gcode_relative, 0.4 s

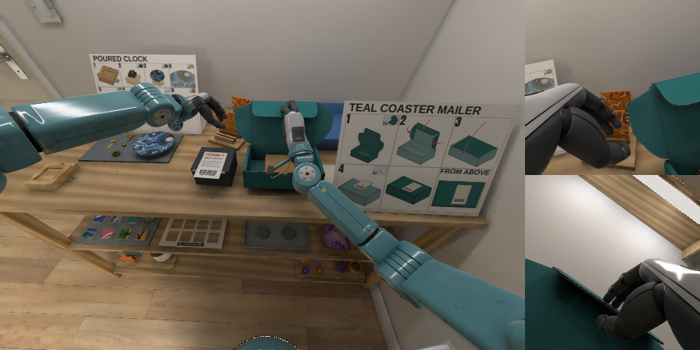R 703 -159 173, 97 0 -26, 26 -5 96, 22, tips 16 32 124, 22 66 125, 4 71 127. L 723 37 166, 17 -57 -81, -97 4 -23, 24, tips 15 -27 124, 21 -66 125, 4 -66 125. Base. Camera 179 -12 484, 68 -10 -73, -14 -99 0

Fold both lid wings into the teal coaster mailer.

T1 G91 G1 X-4.7 Y0.3 Z-6.3 A0.4 B2.1 C0.1 S34.8
T1 M100 (thumb) -0.8 -6.3 0.8
T1 M100 (index) -0.9 7.7 -0.3
T1 M100 (middle) -0.2 5.5 -1.5
T2 G91 G1 X0.0 Y0.0 Z0.0 A0.0 B0.0 C0.0 S24.1
